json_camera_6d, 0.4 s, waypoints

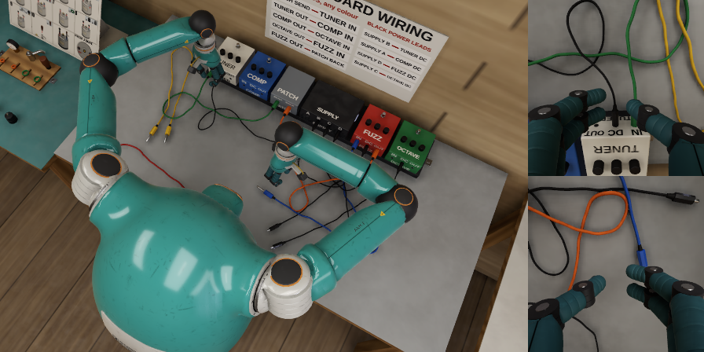R 53 -5 1284, -4 39 92, -75 60 -29, 22, tips 0 -20 145, 12 19 146, -12 19 146. L -175 -313 1390, -5 40 92, -83 -52 19, 21, tips 0 20 145, 12 -19 146, -12 -19 147. Base. Camera 2087, 4 -40 -91
{"right": {"position": [0.053, -0.005, 1.284], "rotation": [0.666, 0.696, -0.270, -0.745, 0.601, -0.288], "gripper": 0.022, "thumb": [0.000, -0.020, 0.145], "index": [0.012, 0.019, 0.146], "middle": [-0.012, 0.019, 0.146]}, "left": {"position": [-0.175, -0.313, 1.390], "rotation": [-0.553, 0.753, -0.356, -0.832, -0.522, 0.187], "gripper": 0.021, "thumb": [0.000, 0.020, 0.145], "index": [0.012, -0.019, 0.146], "middle": [-0.012, -0.019, 0.147]}, "base": [0.000, 0.000, 0.000]}

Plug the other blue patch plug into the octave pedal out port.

{"right": {"position": [0.016, 0.012, 1.275], "rotation": [0.788, 0.577, -0.217, -0.615, 0.711, -0.341], "gripper": 0.022, "thumb": [0.000, -0.020, 0.145], "index": [0.012, 0.019, 0.146], "middle": [-0.012, 0.019, 0.146]}, "left": {"position": [-0.175, -0.314, 1.390], "rotation": [-0.553, 0.754, -0.356, -0.832, -0.522, 0.187], "gripper": 0.022, "thumb": [0.000, 0.020, 0.145], "index": [0.012, -0.019, 0.146], "middle": [-0.012, -0.019, 0.146]}, "base": [0.000, 0.000, 0.000]}
